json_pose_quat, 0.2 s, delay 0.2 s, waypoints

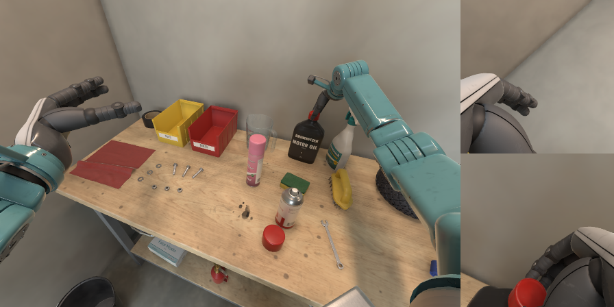R 597 -590 226, 20 14 -97, 61 -79 0, 30, tips 16 20 124, 22 65 125, 4 65 125. L 457 23 465, 44 -90 7, -90 -44 -3, 96, tips 15 12 123, 21 -106 124, 4 -106 125. Camera 108 -32 602, 70 -30 -65, -39 -92 0
{"right": {"position": [0.597, -0.590, 0.226], "rotation": [0.037, -0.940, -0.318, -0.118], "gripper": 0.030, "thumb": [0.016, 0.020, 0.124], "index": [0.022, 0.065, 0.125], "middle": [0.004, 0.065, 0.125]}, "left": {"position": [0.457, 0.023, 0.465], "rotation": [0.379, 0.574, -0.368, 0.626], "gripper": 0.096, "thumb": [0.015, 0.012, 0.123], "index": [0.021, -0.106, 0.124], "middle": [0.004, -0.106, 0.125]}}

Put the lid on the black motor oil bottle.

{"right": {"position": [0.594, -0.591, 0.218], "rotation": [0.007, -0.991, -0.047, -0.122], "gripper": 0.016, "thumb": [0.019, 0.058, 0.111], "index": [0.020, 0.042, 0.117], "middle": [0.005, 0.052, 0.119]}, "left": {"position": [0.458, 0.022, 0.465]}}
